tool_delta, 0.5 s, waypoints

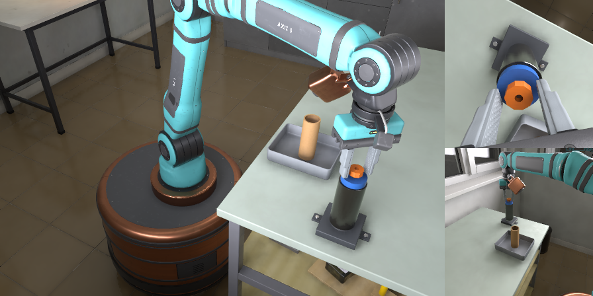R 259 513 579, 1 100 0, -99 1 -16, 39. Camera 686, 0 62 78, 100 1 0

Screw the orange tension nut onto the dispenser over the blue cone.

R501500500499500471479
